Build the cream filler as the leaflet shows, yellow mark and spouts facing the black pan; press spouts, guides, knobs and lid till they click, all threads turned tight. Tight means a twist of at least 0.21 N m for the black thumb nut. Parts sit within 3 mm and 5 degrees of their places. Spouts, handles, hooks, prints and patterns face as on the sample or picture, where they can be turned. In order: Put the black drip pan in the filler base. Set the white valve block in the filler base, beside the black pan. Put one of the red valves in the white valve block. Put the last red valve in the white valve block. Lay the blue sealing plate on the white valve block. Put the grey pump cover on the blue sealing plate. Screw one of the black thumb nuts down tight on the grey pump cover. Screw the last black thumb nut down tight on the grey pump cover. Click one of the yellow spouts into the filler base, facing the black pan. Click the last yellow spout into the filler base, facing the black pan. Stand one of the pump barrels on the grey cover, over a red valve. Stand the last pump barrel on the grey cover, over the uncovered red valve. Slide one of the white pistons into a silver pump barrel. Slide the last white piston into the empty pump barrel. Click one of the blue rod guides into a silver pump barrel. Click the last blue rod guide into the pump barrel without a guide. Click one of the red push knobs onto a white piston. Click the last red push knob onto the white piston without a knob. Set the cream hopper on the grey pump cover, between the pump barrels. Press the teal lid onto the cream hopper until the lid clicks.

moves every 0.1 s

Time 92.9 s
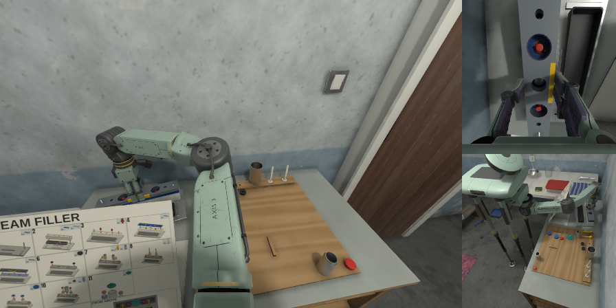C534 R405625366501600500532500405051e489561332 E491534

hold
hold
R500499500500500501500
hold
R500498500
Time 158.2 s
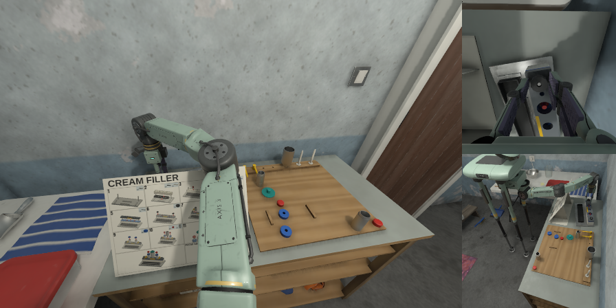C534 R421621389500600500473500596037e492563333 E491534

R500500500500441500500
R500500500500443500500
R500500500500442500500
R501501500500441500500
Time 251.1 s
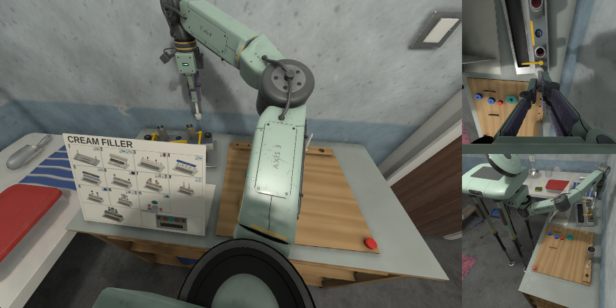C547 R465573388500600499502501600007e525539325 E511547

R474500501501492500500
R484502501500493501500
R487510502
R486517502
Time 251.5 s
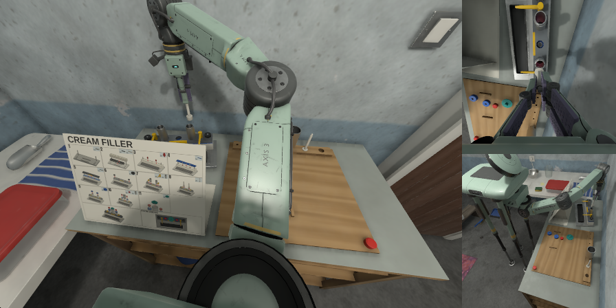C547 R458574389500600500494500600007e518541328 E511547

R490518500
R496513499
R500507500
hold
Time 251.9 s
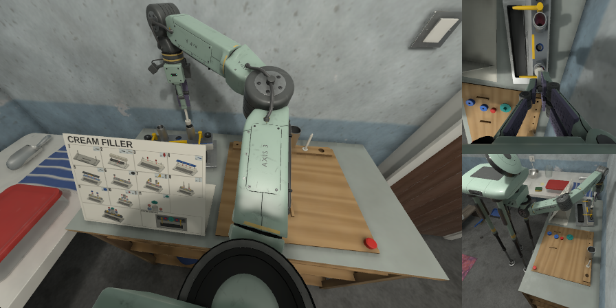C547 R455580389499600500494500600007e518543329 E511547

hold
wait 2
R500501500
R500502501
R501503501500500499500
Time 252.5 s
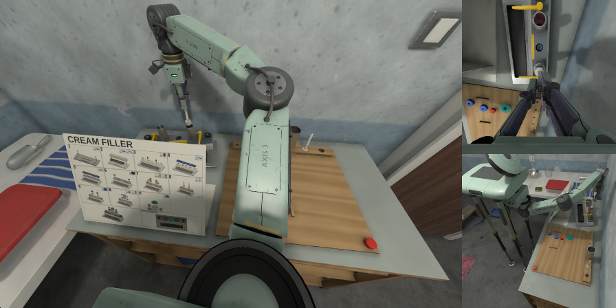C547 R455581389500600500494500600007e518544329 E511547

R500503501
R500503500
R500504500
R500505500
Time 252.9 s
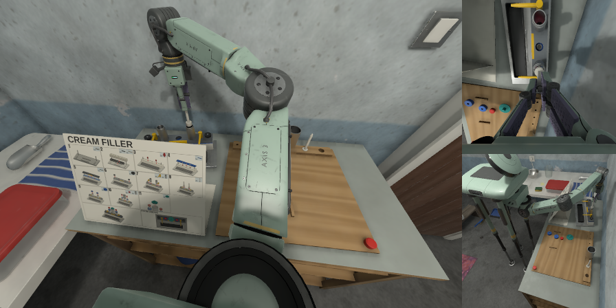C547 R455582389500600500494500600007e518544329 E511547

R500505500
R500505500
R500505500
R500505500
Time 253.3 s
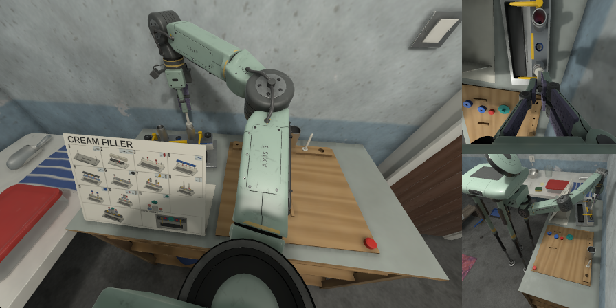C547 R455584389500600500494500600007e519545329 E511547

R500505500
hold
hold
R500509500
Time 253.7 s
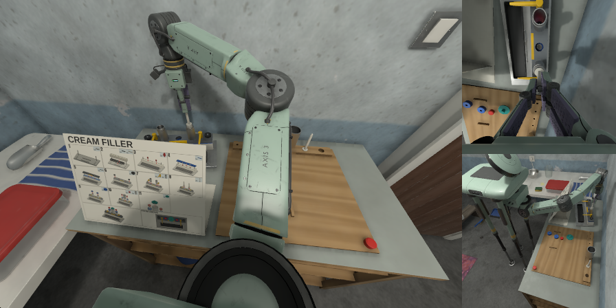C547 R455585389500600500494500600007e519545329 E511547

R500514500
R501518500
R501520501
R500521501
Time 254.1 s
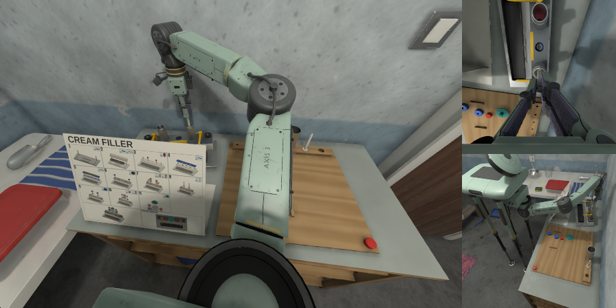C547 R455591389500600500494500600007e521547330 E511547

R500521500500500500500
R500521500
R500520500
R501518500
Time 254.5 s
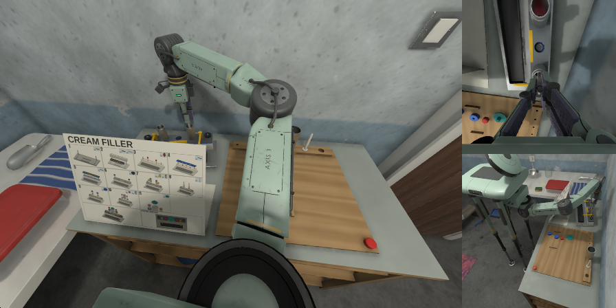C547 R455596389500600500494500600007e522550331 E511547

R501516500
R500514500
R500512500
hold
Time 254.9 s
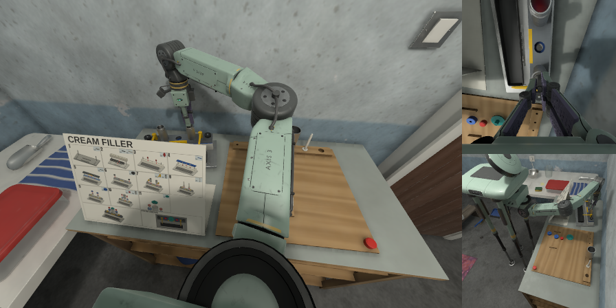C547 R455601389500600501494499600008e523552331 E511547

hold
hold
hold
R500503500
R500500500499500500512
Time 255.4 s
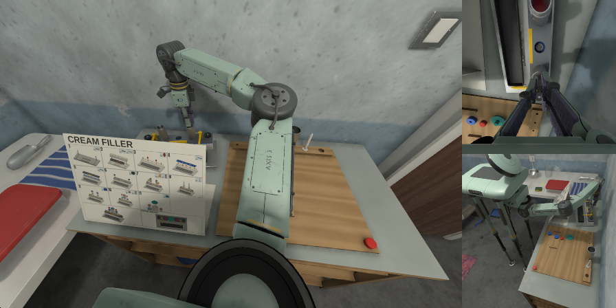C547 R455601389500600500494500600007e523552331 E511547

hold
R500499500500500500500
R501499500
hold
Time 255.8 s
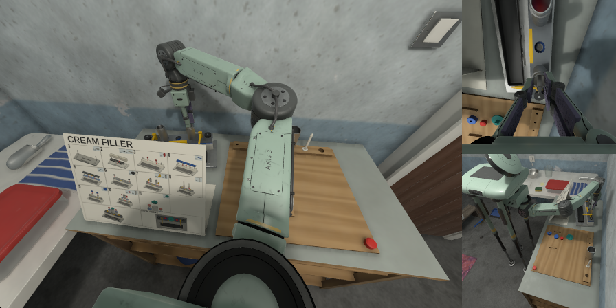C547 R455601389500600500494500600019e523552331 E511547

hold
hold
R500492500
R500481500
R503468500
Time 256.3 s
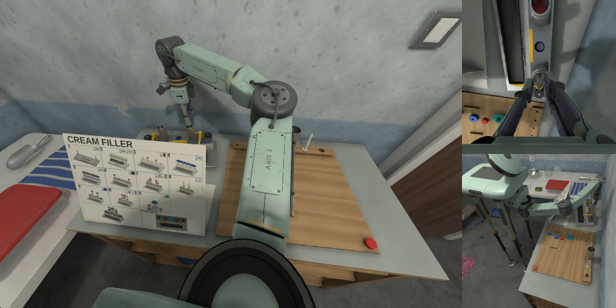C547 R455597389500600500494500600019e523550330 E511547

R507462499500500500505
R514470499
R520483499500501500500
R520495500500504500500
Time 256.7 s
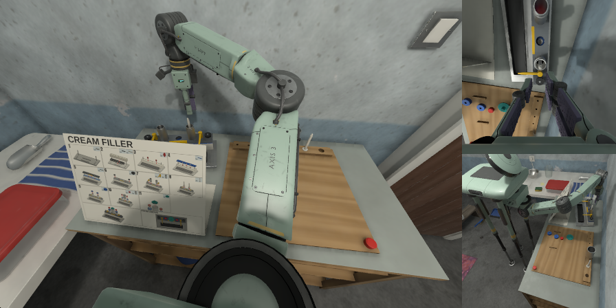C547 R460584389500600500494500600025e525545328 E511547

R517500499500507500500
R527502498500509500500
R540503498500510500500e530496488
R550503498499510500500
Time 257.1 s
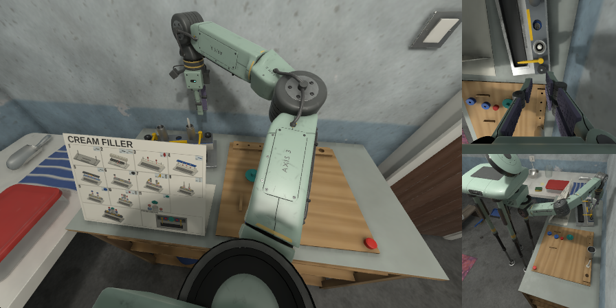C547 R471584388500600501505499600024e535544324 E511547

R554504497499511500500
R555504497500511500500
R555504497500511500500
R555504498500512499500
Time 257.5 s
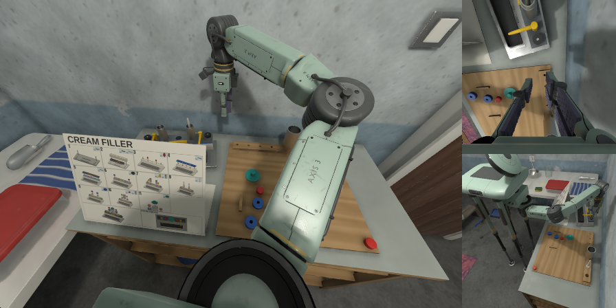C547 R497586387499600500524500597024e550544315 E511547

R555504498499512499500
R556504497499512500500
R556505497500512500500
R555505497500511500500
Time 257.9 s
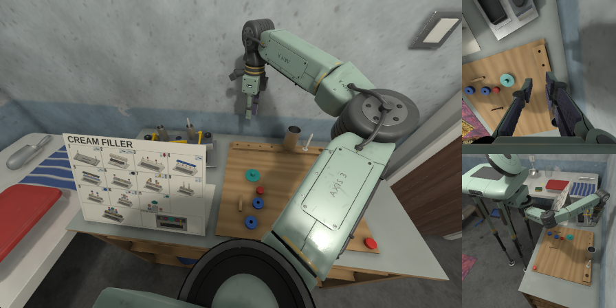C547 R521588385500600500541500591024e562545306 E511547

R555504497500511499500
R555504497500511499500
R555504497500511500500
R555504498500512500500
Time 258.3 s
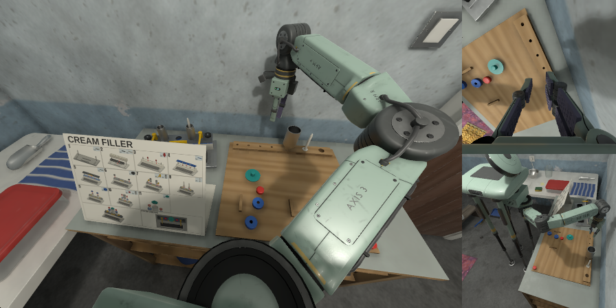C547 R543590384500600500554500584024e570547298 E511547

R554504498500512499500
R555504497500512499500
R553504497500511500500
R548504498500510500500
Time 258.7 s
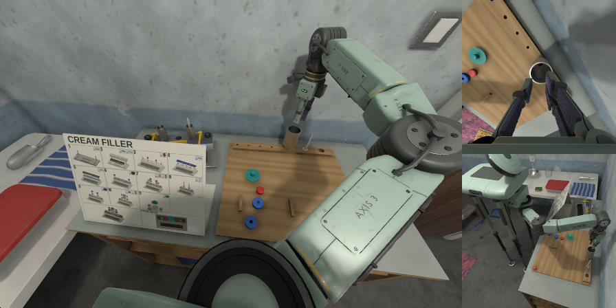C547 R570591383499600500570500572024e574549294 E511547

R541503498500508499500
R527502498500507499500
R517503499500506499500
R515510500500504499500
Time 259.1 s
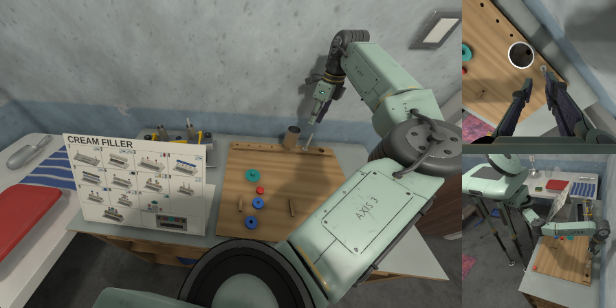C547 R583593382500600500577500563024e575550294 E511547

R516518500
R512519499
R504514500
R499507500
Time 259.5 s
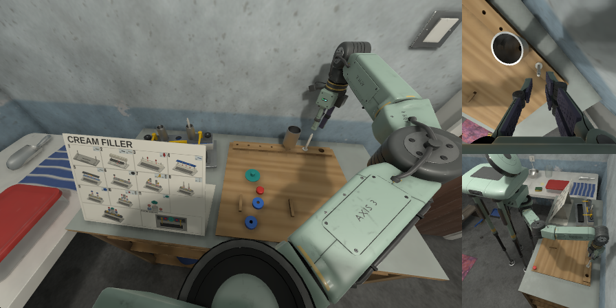C547 R588600382500600500578500562024e576554293 E511547

hold
hold
hold
R500505500
R500512501
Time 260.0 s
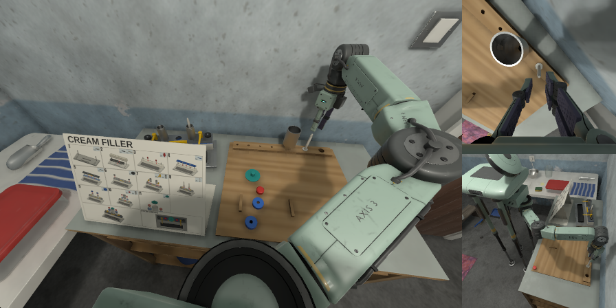C547 R587601382500600500578500562024e577554293 E511547

R500519501
R500523500
R500523499
R500522500
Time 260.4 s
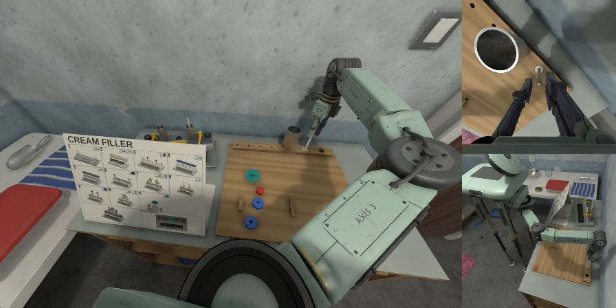C547 R587611382500600500578500562024e578559292 E511547

R500516500
R500510500
R500504500
R500501500
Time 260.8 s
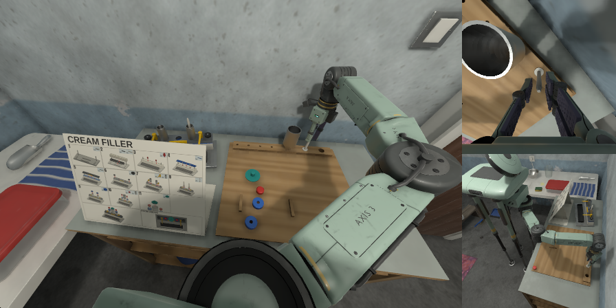C547 R587615382500600500578500562024e579561292 E511547

R500500500500500501483
hold
R500500500500500500500
hold
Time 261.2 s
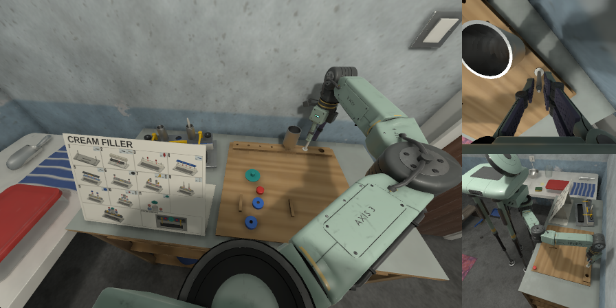C547 R587615382500600500578500562017e579561292 E511547

hold
hold
hold
hold
